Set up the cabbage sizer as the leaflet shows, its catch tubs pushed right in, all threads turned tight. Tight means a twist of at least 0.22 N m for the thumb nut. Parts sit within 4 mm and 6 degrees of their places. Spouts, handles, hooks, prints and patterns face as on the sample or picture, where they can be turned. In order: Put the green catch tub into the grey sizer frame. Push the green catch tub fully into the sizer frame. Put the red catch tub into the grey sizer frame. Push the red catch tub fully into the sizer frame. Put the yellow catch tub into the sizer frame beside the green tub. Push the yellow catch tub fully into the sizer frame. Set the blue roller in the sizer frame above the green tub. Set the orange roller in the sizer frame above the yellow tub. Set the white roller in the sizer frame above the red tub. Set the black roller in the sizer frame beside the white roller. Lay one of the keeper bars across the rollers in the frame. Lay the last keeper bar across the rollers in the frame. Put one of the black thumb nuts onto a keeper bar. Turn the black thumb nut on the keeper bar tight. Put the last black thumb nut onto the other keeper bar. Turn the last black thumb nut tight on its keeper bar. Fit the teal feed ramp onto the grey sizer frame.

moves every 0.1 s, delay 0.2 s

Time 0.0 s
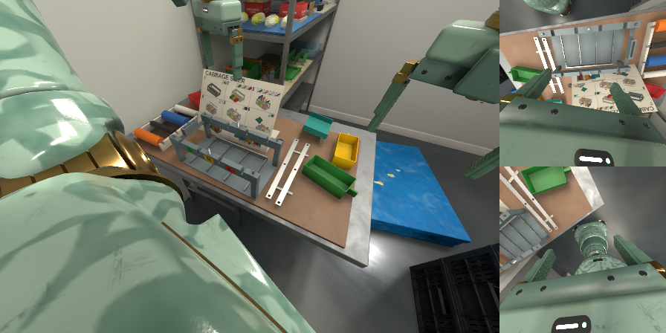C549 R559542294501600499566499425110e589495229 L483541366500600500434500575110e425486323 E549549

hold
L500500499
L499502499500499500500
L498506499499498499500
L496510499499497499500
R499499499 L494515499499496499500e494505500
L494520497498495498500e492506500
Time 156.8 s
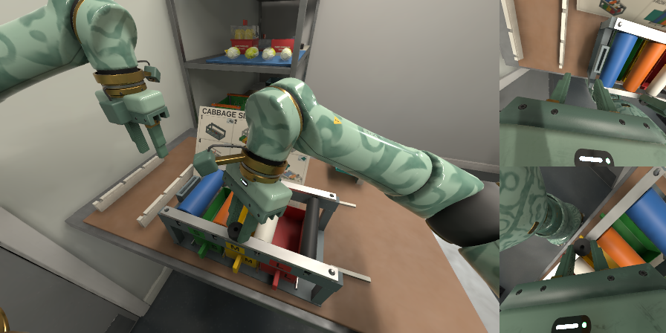C539 R494574291472594479441500581029e575547283 L447552329501600501594500465044e387522296 E518539

R500500499
R501500499501499499500
R501500499504492495500
R500499499508485490500
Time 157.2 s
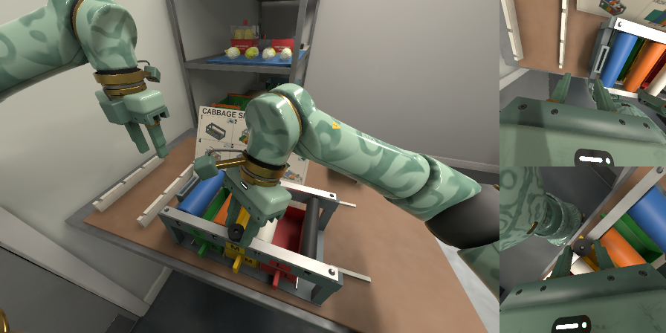C539 R494575291472594479440500580040e575547283 L447552329501600501594500465044e387522296 E518539

R499499499511481488500
R499499499513480489500
R500498499513480490500
R499498500512478492500
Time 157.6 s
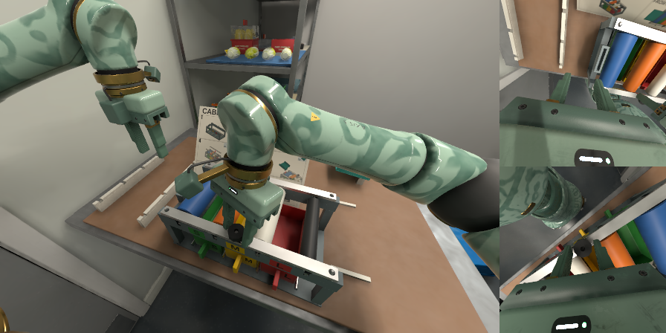C539 R494575291492599489422500562040e569535284 L447552329501600501594500465044e387522296 E518539

R499499500508466496500
R500499499503453499500e500488498
R501499500501447500500
R500500500500445501500
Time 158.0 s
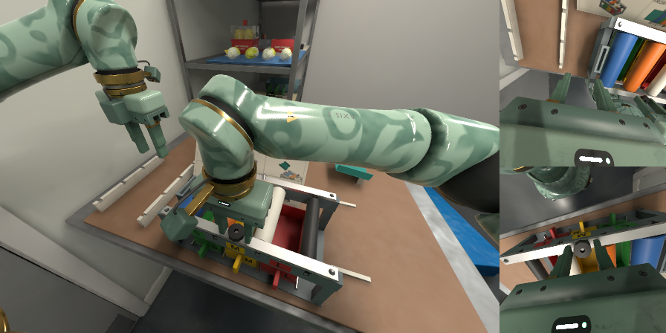C539 R494574291501600500401501517040e566526284 L447552329501600501594500465044e387522296 E518539

R500499499500445501500
R500499499500446500500
R500499499500446500500e501493498
R500499499500445500500
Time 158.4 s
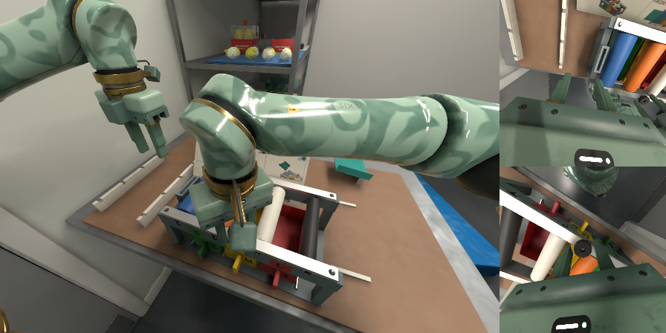C539 R494574291501600500427500432040e566521282 L447552328501600501594500465044e387522296 E518539

R500500500500445500500
R500500500500444500500
R500499499500445500500
R500499499500445500500
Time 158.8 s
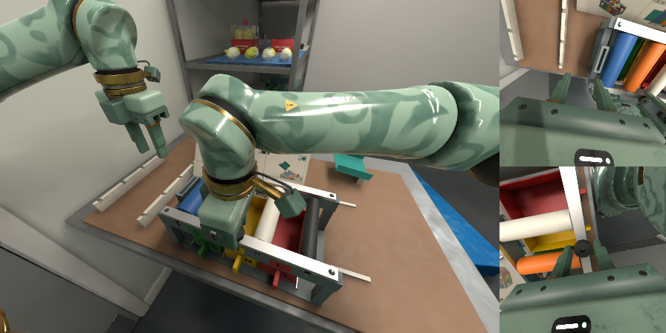C539 R494574291501600500491500400040e566518281 L447552329501600501594500465044e387522296 E518539

R500499500500445500500
R500499500499445500500e500497499
R500499500499445500500
R500500499500445500500
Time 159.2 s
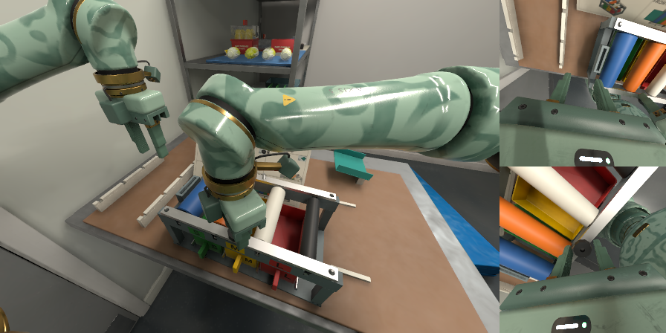C539 R494574291501600500567499425040e566515280 L447552328501600501594500465044e387522296 E518539

R500500499500445500500
R500499499500445500500
R500499500500445500500
R500500500500449500500
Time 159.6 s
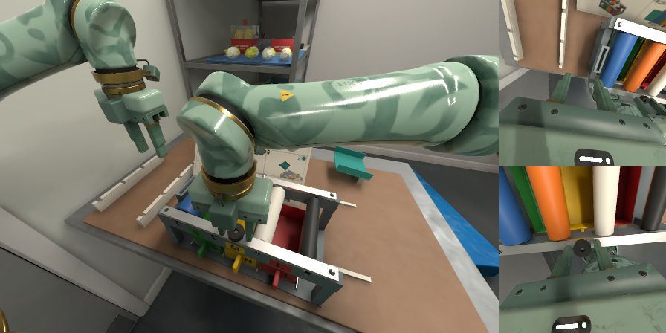C539 R494574291501600500600499498040e565512279 L447551328501600501594500465044e387522296 E518539

R500500500500468500500
R500500499500488500500
hold
hold
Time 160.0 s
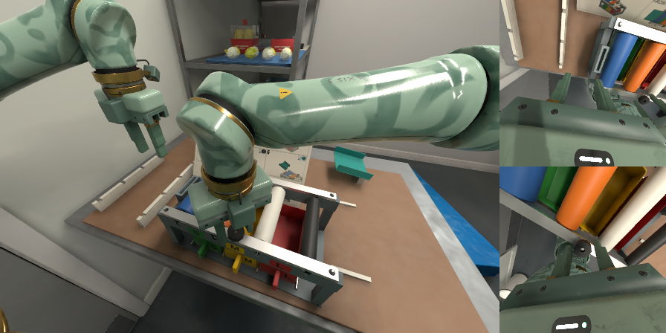C539 R494574291501600500589499546040e565510279 L447551328501600501594500465044e387522296 E518539

R500499500500523500488
R500499500500544500500
R500500500500553500500e501507503
R500500500501553500495
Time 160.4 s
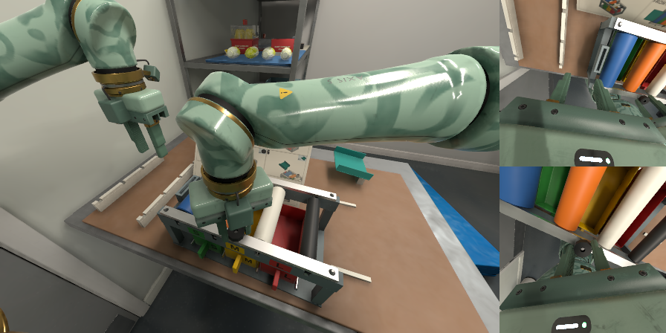C539 R494574291501600500599499515031e565511279 L447551328501600501594500465044e387522296 E518539

R500500500501553500500
R500500499500553500500
R500500499500553500500
R500500499501553500500e501509503
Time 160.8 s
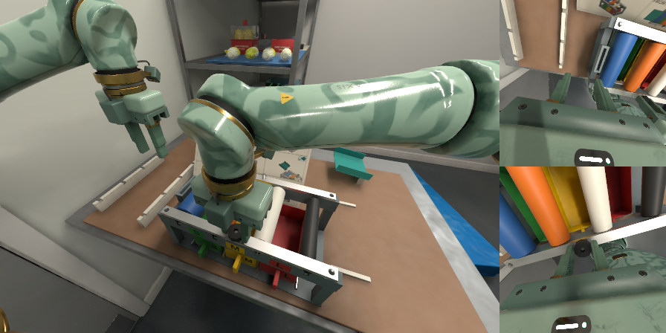C539 R494574291501600500580499441031e565514280 L447552328501600501594500465044e387522296 E518539

R500500499501553500500
R500500499500553500500
R500500499500553500500
R500500499501553500500
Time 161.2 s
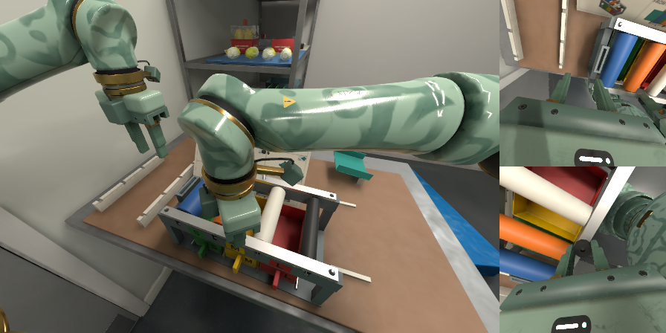C539 R494574291501600500504500400031e566517281 L447552328501600501594500465044e387522296 E518539

R500500499501553500500
R500500499501553499500e499510503
R500500499500553499500
R500500499501553499500
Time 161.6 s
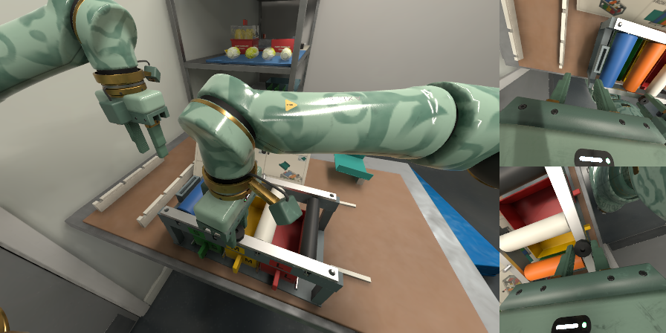C539 R494574291501600500440500420031e566521282 L447552328501600501594500465044e387522296 E518539

R500500499501553499500
R500500499500553499500
R500500499500553499500
R500500499500554499500e497512503
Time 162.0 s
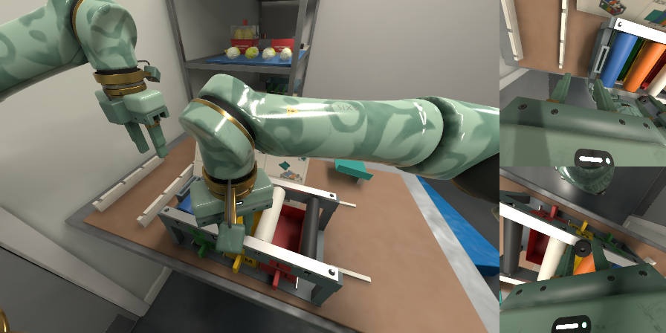C539 R494574291500600500401500487031e566525283 L447552328501600501594500465044e387522296 E518539

R500500500500553499500
R500500500500553499500
R500500500500553499500
R500500500500553499500e496514502
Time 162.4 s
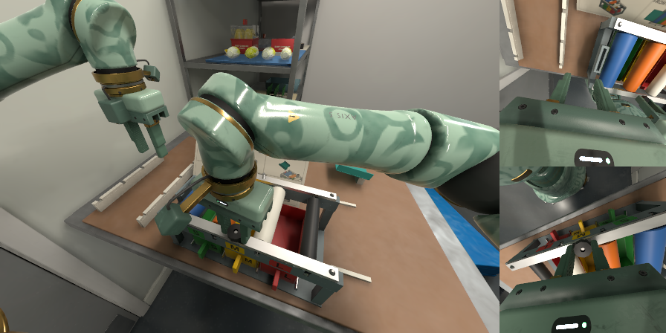C539 R494574291500600500428500569031e565529284 L447551328501600501594500465044e387522296 E518539

R500500500500553499500
R500500500500553499500
R500500500500553500500
R500500500500549500500
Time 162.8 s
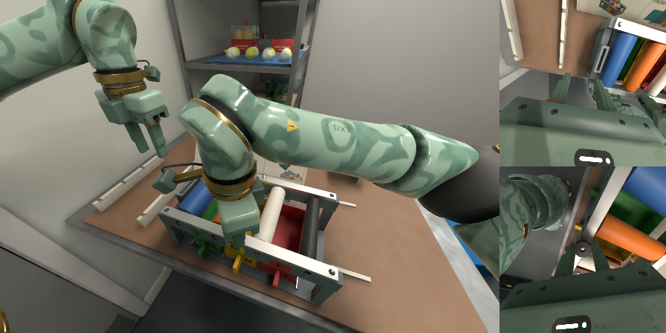C539 R494574291501600500489500599031e564535285 L447552328501600501594500465044e387522296 E518539

R500500500500531500500
R500500500500512500500
hold
hold
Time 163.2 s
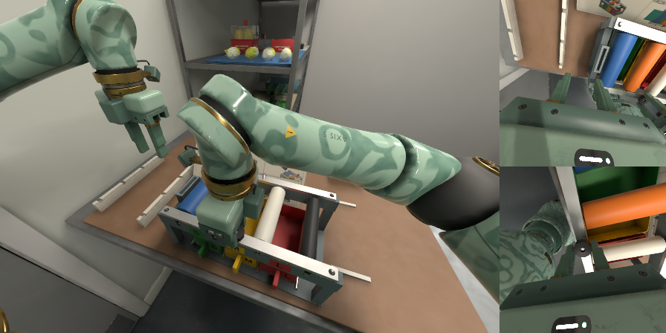C539 R494574291501600500536500593031e563538285 L447552328501600501594500465044e387522296 E518539

R500500500500478500510
R500500500500456500508
R500500500499447500500e503489499
R500499499499447500500
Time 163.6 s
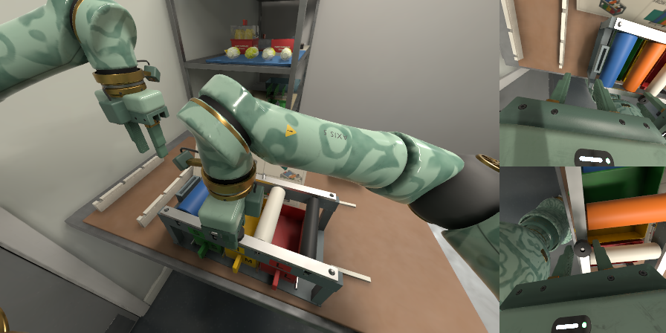C539 R494574291501600500505500600040e564536285 L447552328501600501594500465044e387522296 E518539

R500500499500447500500
R500500499500447500500
R500499499500447500500
R500499499500448500500
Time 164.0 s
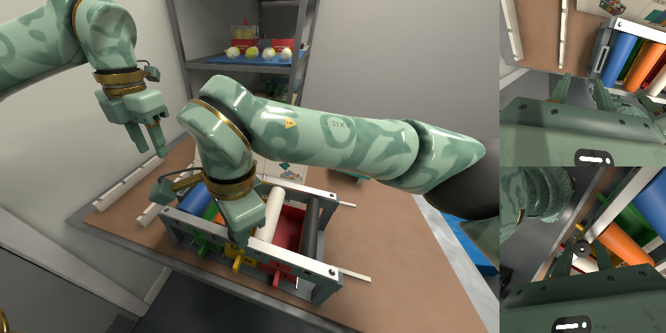C539 R494574291501600500432501573039e565530284 L447552328501600501594500465044e387522296 E518539

R500499499500448500500e502491498
R500499499499447501500
R501499499499447501500
R501500500500448500500
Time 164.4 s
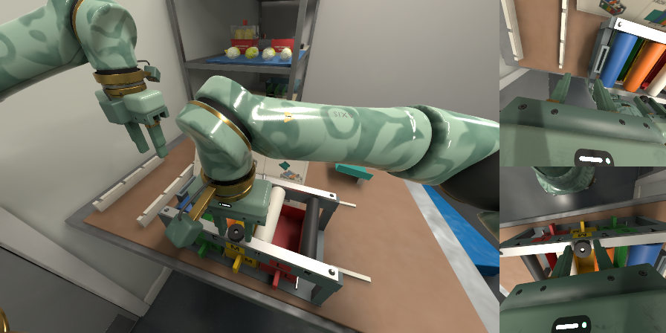C539 R494575291501600500400501504039e565526283 L447552329501600501594500465044e387522296 E518539

R500500500500448500500
R499499499500447500500
R500499499500447500500
R501499499500447500500e502494498
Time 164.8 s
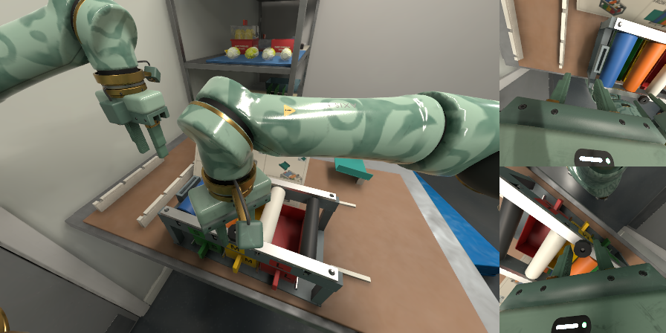C539 R494575291501600500434501425039e566520282 L447552329501600501594500465044e387522296 E518539

R501499500500447501500
R500500500499447500500
R500500500499448500500
R499499499500448500500
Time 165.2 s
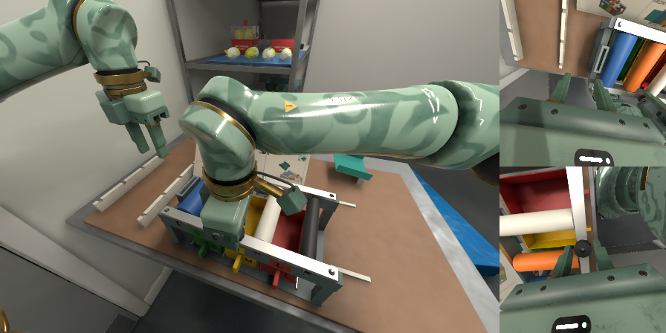C539 R494575291501600500497500400039e566517281 L447552329501600501594500465044e387522296 E518539

R500499499500447500500
R500499499500447500500
R500499500499448500500
R500500500499447500500e501498499
